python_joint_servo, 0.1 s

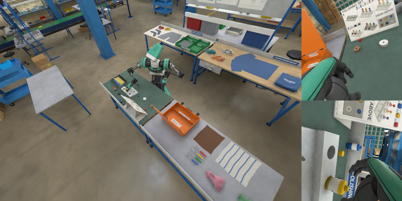R joints 56 60 -50 111 11 -94 19, 554 -411 107, -3 -79 -62, 100 -3 -1, 60, tips 15 9 125, 24 84 126, 6 84 125, -10 40 66, -21 39 59. L joints 33 59 -4 136 63 -85 38, 450 203 183, 6 -19 -98, -98 19 -9, 23, tips 15 -21 124, 15 -73 125, 6 -43 74, -10 -40 66, -21 -39 60. Torso joints 197. Base. Camera 1900 559 1656, -58 -25 -78, -25 96 -12
right.servo_j([0.983, 1.047, -0.869, 1.936, 0.187, -1.641, 0.324])
right.gripper.move(0.060)
right.move_thumb(0.015, 0.009, 0.125)
right.move_index(0.024, 0.084, 0.126)
right.move_middle(0.006, 0.084, 0.125)
right.move_ring(-0.010, 0.040, 0.066)
right.move_little(-0.021, 0.039, 0.059)
left.servo_j([0.568, 1.026, -0.078, 2.382, 1.102, -1.484, 0.671])
left.gripper.move(0.023)
left.move_thumb(0.015, -0.021, 0.124)
left.move_index(0.015, -0.073, 0.125)
left.move_middle(0.006, -0.043, 0.074)
left.move_ring(-0.010, -0.040, 0.066)
left.move_little(-0.021, -0.039, 0.060)
torso.move(0.197)
base.move(0.000, 0.000, 0.000)

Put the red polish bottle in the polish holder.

right.servo_j([1.008, 1.045, -0.817, 1.936, 0.250, -1.681, 0.326])
right.gripper.move(0.061)
left.gripper.move(0.022)
left.move_thumb(0.015, -0.020, 0.124)
left.move_ring(-0.010, -0.040, 0.065)
left.move_little(-0.021, -0.039, 0.059)
